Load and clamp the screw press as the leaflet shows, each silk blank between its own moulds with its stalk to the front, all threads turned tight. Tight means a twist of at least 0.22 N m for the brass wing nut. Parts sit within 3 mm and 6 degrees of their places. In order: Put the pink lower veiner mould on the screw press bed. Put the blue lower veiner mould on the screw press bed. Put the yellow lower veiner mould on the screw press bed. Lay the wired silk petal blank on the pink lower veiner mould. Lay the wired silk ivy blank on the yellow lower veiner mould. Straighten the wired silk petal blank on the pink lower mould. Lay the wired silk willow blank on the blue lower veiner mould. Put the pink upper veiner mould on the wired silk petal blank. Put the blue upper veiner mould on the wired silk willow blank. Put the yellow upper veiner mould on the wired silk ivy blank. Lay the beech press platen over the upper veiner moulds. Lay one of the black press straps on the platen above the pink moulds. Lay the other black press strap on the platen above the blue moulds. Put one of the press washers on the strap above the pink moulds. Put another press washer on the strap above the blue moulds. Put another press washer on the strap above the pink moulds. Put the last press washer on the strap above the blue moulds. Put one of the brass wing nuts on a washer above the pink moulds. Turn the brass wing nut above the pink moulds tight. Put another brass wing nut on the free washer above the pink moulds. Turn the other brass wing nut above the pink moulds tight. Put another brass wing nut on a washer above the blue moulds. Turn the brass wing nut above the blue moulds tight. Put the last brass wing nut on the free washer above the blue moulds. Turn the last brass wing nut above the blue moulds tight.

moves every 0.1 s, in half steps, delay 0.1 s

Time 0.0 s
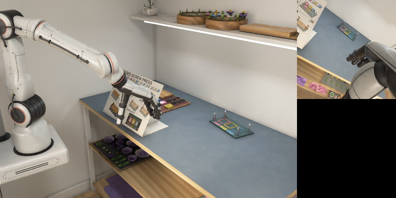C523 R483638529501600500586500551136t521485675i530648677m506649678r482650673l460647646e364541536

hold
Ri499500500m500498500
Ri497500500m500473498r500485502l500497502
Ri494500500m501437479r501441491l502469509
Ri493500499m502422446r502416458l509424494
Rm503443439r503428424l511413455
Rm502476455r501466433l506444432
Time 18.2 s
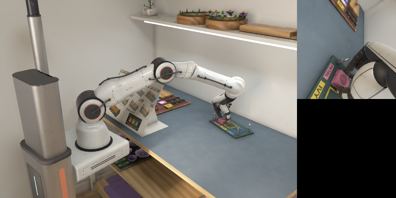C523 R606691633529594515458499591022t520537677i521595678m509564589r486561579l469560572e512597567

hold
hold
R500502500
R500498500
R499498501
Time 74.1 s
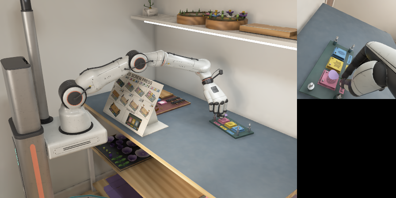C523 R598685629512599509535505407000t521558676i523578678m509564589r486560580l469560572e481599613

hold
hold
R496498500
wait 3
R498506499500498500500
R498514499500496500500
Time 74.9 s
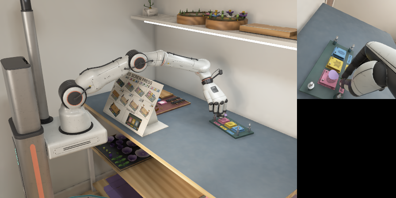C523 R598685629512599509536505407000t521558676i523578678m509564589r486560580l469560572e480599613

R498518499500494500500
R498516499
R498514499500498500500
R498512499
R497508498
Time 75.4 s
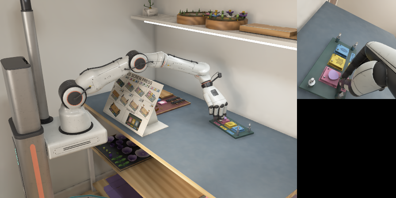C523 R598690629511599510539505408000t521558676i523578678m509564589r486560580l469560572e481600613

R498506499
R498502499
hold
hold
Rt501506498i501493498
R498500499t500502499i500498499
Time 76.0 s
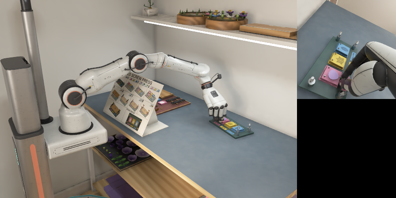C523 R598691629511599510539505408000t521558676i523578678m509564589r486560580l469560572e481600613

Rt500499500i500501500
R498494499t500499500
R497476501t500499500i500502500
R495458502t500498500i499503500
R486438508500498500500t500496500i499505500
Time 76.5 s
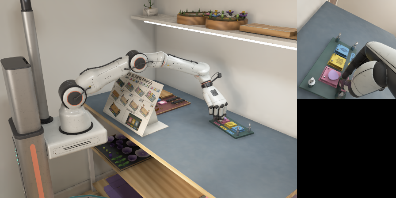C523 R597687629511599510539505408000t521555676i523580678m509564589r486560580l469560572e480598613

R470426520t500496500m500500501r500500501l500500501
R446436538500498500500t500496500i500502500m500501505r500497504l500500504
R425460554t500497500i500501500m500498509r500497509l500498505
R412482565499498502500m500495508r500499506l501496508
R411494564496498502500m499498508r500500504l501498505
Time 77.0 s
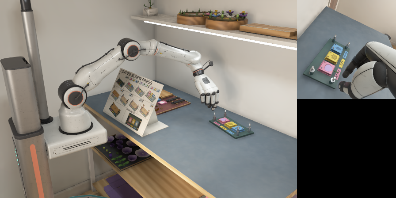C523 R582674641512599510541504409002t521550676i523584678m509562598r486557587l469557578e469581616

R411500564496498502500m499500507r500500503l500500504
R411500564499498502500l501500502
R410500566499496502500r500500503l501500502
R409498568m500500502r500500503
R411498564498498503500t500499500r500500503l500499502
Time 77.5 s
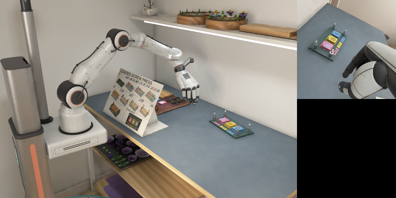C523 R558674659512599508543502410002t521550676i523584678m509562605r486557591l469557583e456572622

R412500562500498504500r500500503
R410500566500496504500
R410500566r500500501l501500501
R411500564499498502500
R412500565499496502500
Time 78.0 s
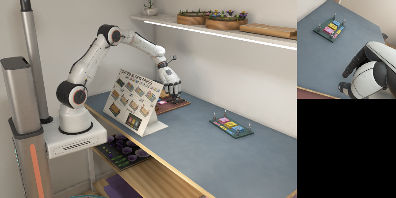C523 R535674676510599508545502411003t521549676i523584678m509562606r486557594l469556584e447569627

R412500565
R411500564499498502500
R411500564499496502500
R413498563
R411498564500498504500
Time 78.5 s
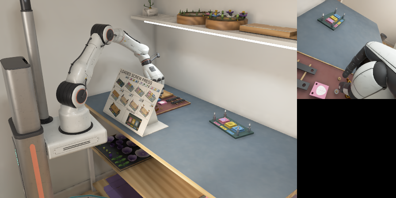C523 R511674694511599506548501412003t521549676i523584678m509562606r486557594l470556585e437569635

R411500564498498503500
R413502563499496502500
R413502563
R414512562
R423528555501498503500
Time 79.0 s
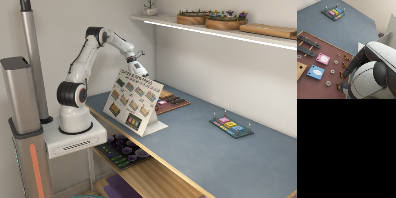C523 R487674713510599505549500413003t521549676i523584678m509562606r486557594l470556585e428574644

R446546538
R469556522502498501500
R488550509502498501500
R497534501
R499518497
